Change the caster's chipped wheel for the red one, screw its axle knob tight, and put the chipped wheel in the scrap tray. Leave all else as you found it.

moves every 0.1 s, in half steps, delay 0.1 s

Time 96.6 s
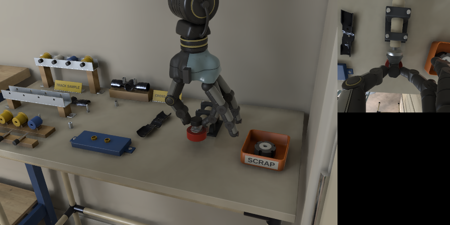C529 R515604428500600500590500456025t500475675i530595676m500523677r470598676e442453390

R498498500500606500500
R498498500498604498500
R498498500498604500500
R498498500500604500500
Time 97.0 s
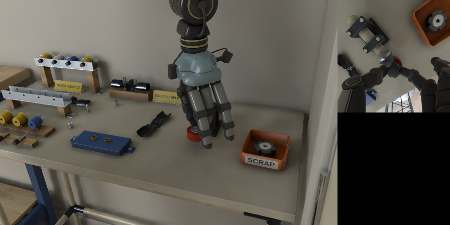C529 R515604428500600500535500406025t500475675i530595676m500523677r470598676e437454398

R500498500500604500500
R498498500500604498500
R498498500500602500500
R498498500500600500500
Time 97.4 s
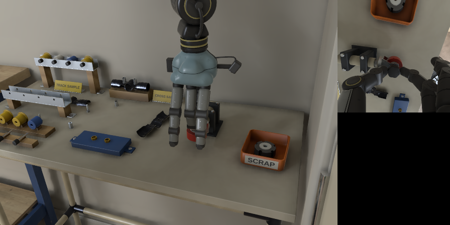C529 R515604428500600500462500408025t500475675i530595676m500523677r470598676e431457407

R500498500500600500500
R498498500500594500500
R498498500500560500500
hold
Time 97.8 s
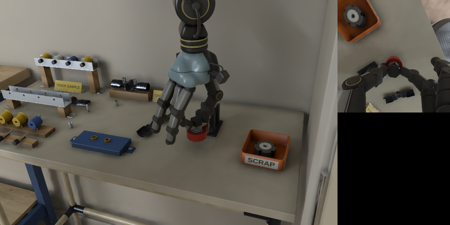C529 R515604428500600501412500452025t500475675i530595676m500523677r470598676e426462415

hold
hold
R500498500500496500500t500507498m500489497
R500498500500492500500t500499500m500499500
R498498500500488500500m500501500
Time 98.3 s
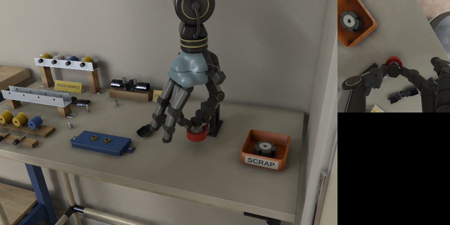C529 R515604428500600500410500455025t500475675i530595676m500523678r470598676e426462417

R498498500500482500500
R500498500500452500500t500499500
R500500500500418500500m500501500
R500500498500400500500t500497500m500503500
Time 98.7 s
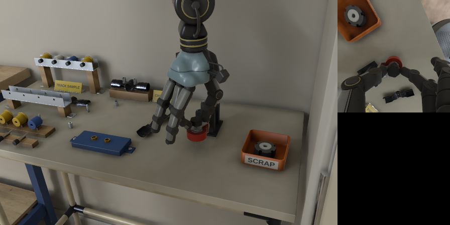C529 R515603428500600500420500440029t500472676i530595676m500525678r470598676e427461415

R500500498500396500500m500504500
R500498500500396500500m500502500
R500498500500396500500i500513493m500501500r500512493
R500500500500396500500t500499500i500520489m500501500r500515491
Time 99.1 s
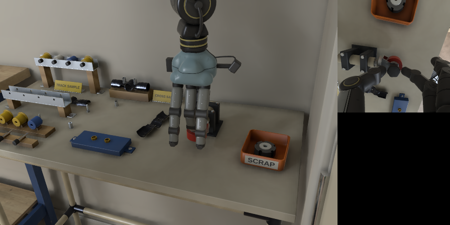C529 R515603428500600500480500402035t500470676i530595676m500528678r470598676e432457406

R500500500500396500500t500499500i500520488r500515490
R500500500500398500500t500499500i500516489r500513491
R500498500500398500500i500510492r500512490
R500500500500396502500i500507494r500509493
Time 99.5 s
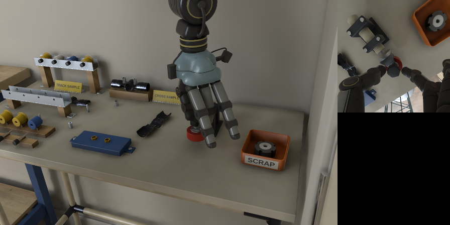C529 R515603428500600500552500415037t500469676i530617663m500529678r470615665e437454397

R500500498500396502500r500505495
R500500498500398500500i500504496r500503498
R500498498500398500500
R500498500500396500500i500504496
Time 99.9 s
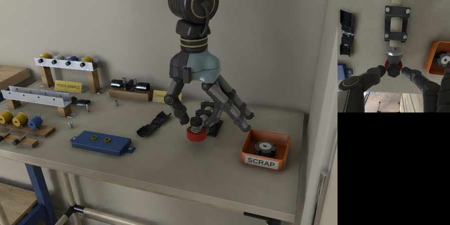C529 R515603427500600500596500473037t500469676i530622660m500529678r470624658e443452389

R500500500500396500500i500505496
R498500500500398500500
R500500500500398502500i500503498
R502500500500396502500
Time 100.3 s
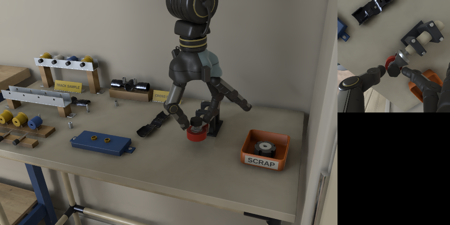C529 R515603427501600500589499545037t500469676i530625657m500529678r470625657e447452381

R500500498500396500500
R498500498500398500500
R498500500500398500500
R502500500500398500500
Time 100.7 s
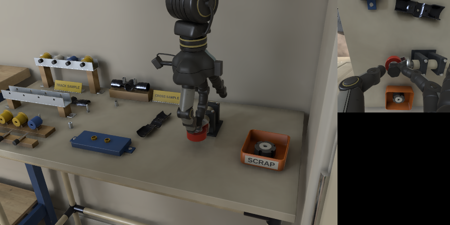C529 R514603427500600500535500594037t500469676i530624658m500529678r470625657e453452373

R502500500500396500500
R500500500500396500500
R500500500500398500500
R500500498498398500500
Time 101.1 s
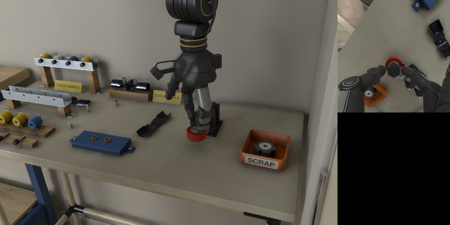C529 R515603427500600500462500592037t500469676i530624658m500529678r470625657e458454365

R500500498498398500500
R500500500500396500500
R500500500500396500500
R500500500500398500500
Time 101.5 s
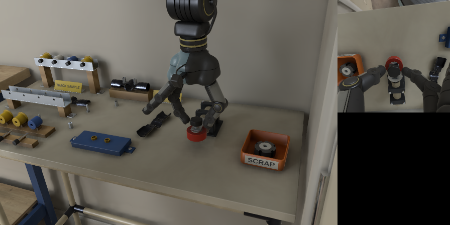C529 R515603427500600500409500542037t500469676i530624658m500529678r470625657e464457357

R500500500500398500500
R500502500500398500500
R500500500500398500500e532530455
R500500500500402500500
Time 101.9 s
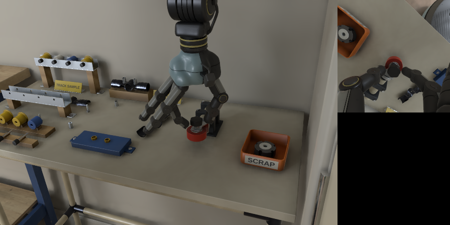C529 R515603427500600500405500470037t500469676i530624658m500529678r470625657e470461349

R500500500500430500500
R500500500500468500500
hold
hold
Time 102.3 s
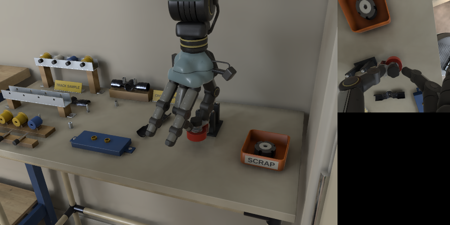C529 R515603427500600500431500427037t500469676i530624658m500529678r470625657e475465342

Rm500499500
Rt500504500m500496500
Rt500505500m500495500
Rm500495500
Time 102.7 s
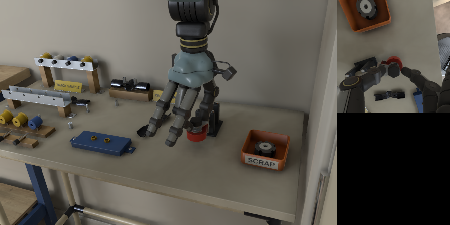C529 R515603427500600500431500428034t500470676i530624658m500527678r470625657e475465343

Rt500505500m500495500
Rt500501500m500499500
Rt500504499i500499500m500493498r500498501
Rt500509497i500496503m500485495r500495505
Rt500514495i500493506m500478491r500493506
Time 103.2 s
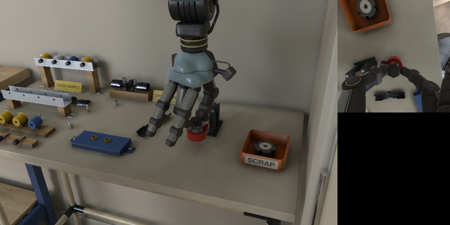C529 R515603427500600500431500428027t500474676i530621660m500524678r470623658e475465343

R500500500500528500500i500493505r500492506
R500500500500566500500t500514495i500494504m500478492r500492506
R500498500500592500500i500495504r500492506
R500498500500600500500i500492505r500492505
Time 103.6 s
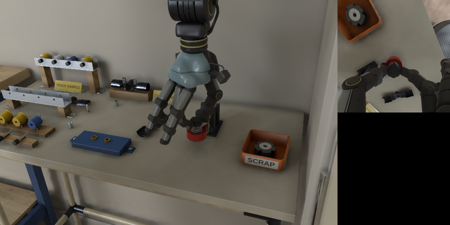C529 R515604427500600500413500451025t500475675i530611668m500523678r470614665e473464345

R500498500500602500500r500492505
R500498500500604500500r500492505
R500498500500604500500i500495503r500492505
R500498500500604500500i500495503r500492504
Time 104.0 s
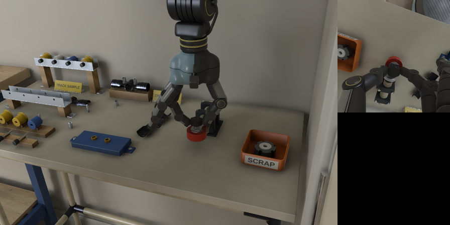C529 R515603427500600500403500523025t500475675i530605672m500523678r470604672e467459354

R500498500500604500500
R502498500500604500500
R502500500500604500500i500499500r500497501
R502498498500604500500
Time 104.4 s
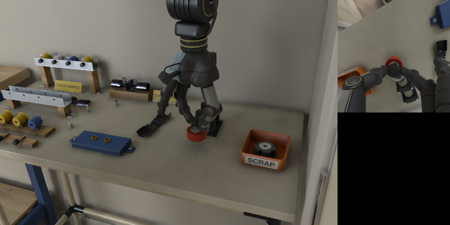C529 R515604427500600500444500583025t500475675i530600675m500523678r470597675e461455362

R502498498500604500500
R502500498500606500500i500497501
R502498500500606498500
R502498498500604498500
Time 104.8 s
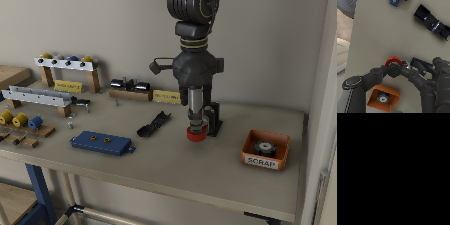C529 R515604427500600500517500599025t500475675i530598675m500523678r470595676e455453370

R500498498500604500500i500497501
R502500498500604500500
R502500498500604500500
R500498498500604500500
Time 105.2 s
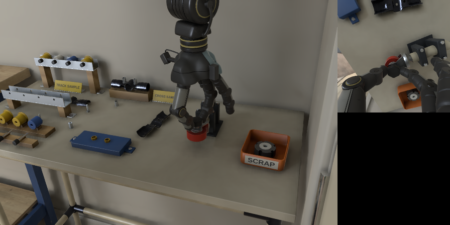C529 R515604428500600501579500561025t500475675i530594676m500523678r470595676e450452378

R500498498500606500500
R500498498500606500500
R500498498500604500500
R500498498500604500500
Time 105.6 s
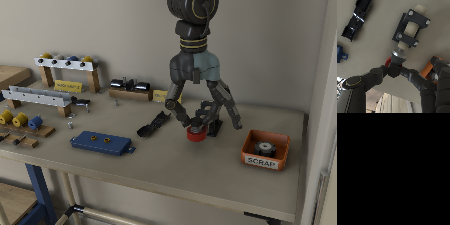C529 R515604428500600501599500490025t500475675i530594676m500523678r470595676e444452386

R500498498500604500500
R500498498500604500500
R500498498500604500500
R500498498498606500500e477508537
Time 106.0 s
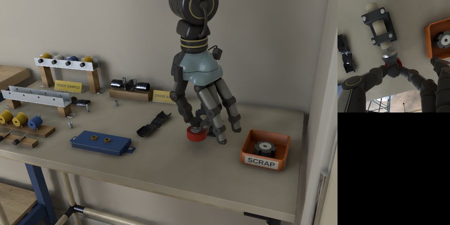C529 R515604428500600501566501425025t500474675i530594676m500523678r470595676e439454394

R500498498500606500500
R500498498500604500500
R500498500500604500500
R500498500500604500500
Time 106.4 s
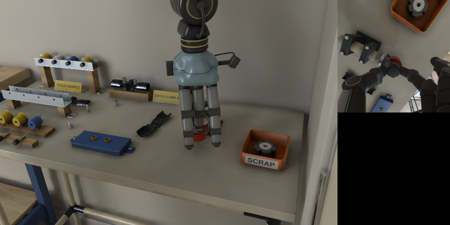C529 R515604427500600500496500400025t500474675i530594676m500522678r470595676e435456402

R500498500500602500500
R500498500500600500500
R500498500498600500500
R500498500500590498500
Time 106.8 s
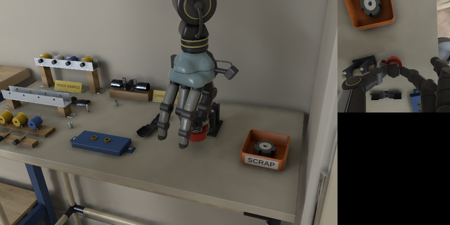C529 R515604427500600500430500428025t500474675i530594676m500523678r470595676e429459411

R500498500500556498500
hold
hold
Rt500513496m500479492
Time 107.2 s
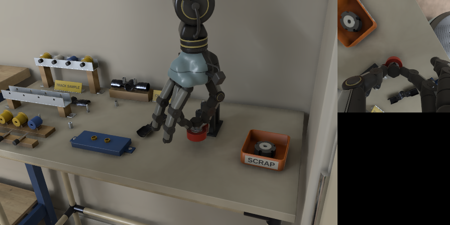C529 R515604427500600500410500456025t500475675i530594676m500523678r470595676e426462416

R500498500500496500500t500506498m500490496
R500498500500492500500t500500499m500500501
R500498500500490500500t500499500m500501500
R500498500500484500500
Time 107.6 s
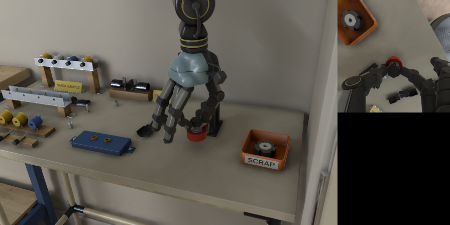C529 R515604427500600500412500453028t500474675i530594676m500525679r470595676e426462416

R500500500500452500500t500499500m500500499
R500500498500418500500t500498500m500501499
R500500498500400500500t500495500i500504498m500504500r500504498
R500500500500396500500i500515492m500505500r500515492
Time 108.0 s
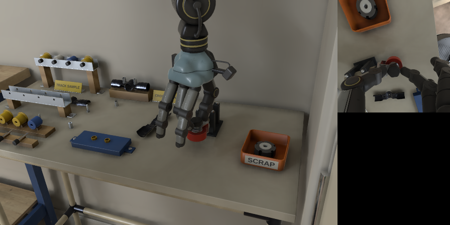C529 R515603427500600500438500422031t500472676i530594676m500526678r470595676e428460412

R500500500500396500500i500517491m500503500r500520488
R500500498500396500500i500516490r500519488
R500500500500396502500i500514490r500515489
R500500500500396502500i500512491
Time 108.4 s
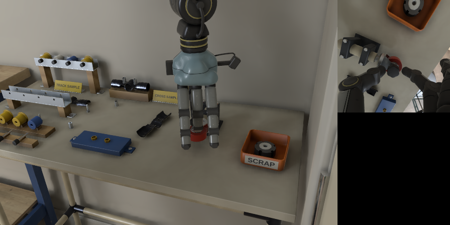C529 R515604427500600500508500400038t500469675i530613666m500530678r470616664e434456403

R500500500500398500500i500509493r500506495
R498498498500398500500i500505496
R498498500500396500500i500503498
R500500500500396500500
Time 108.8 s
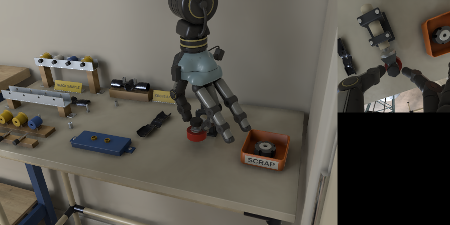C529 R515603427500600500574500432038t500468675i530624658m500530678r470624657e439454395

R500500500500398500500
R500500500500398502500
R500500500500396502500
R500500498500396500500
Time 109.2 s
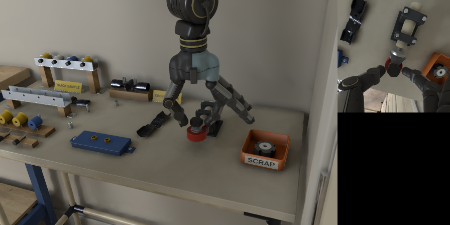C529 R515604427500600500600500500038t500468675i530625657m500530678r470624657e444452387

R500500498500398500500
R500498500500398500500
R500500500500398502500
R500500500500396502500
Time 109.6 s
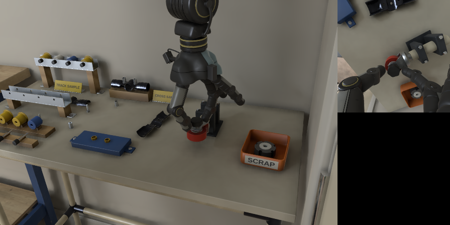C529 R515604427500600500573500568038t500468675i530625657m500530678r470624657e449452379

R500500500500396500500
R500500500500398500500
R498500498500398500500
R500500498500398500500
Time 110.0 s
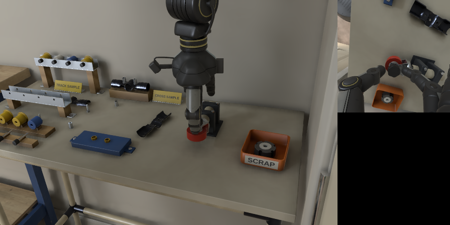C529 R515604427500600500508500600038t500468675i530625657m500530678r470624657e455453371

R500500500500396500500
R500500500500396500500
R500500500500398500500
R500500500500398500500
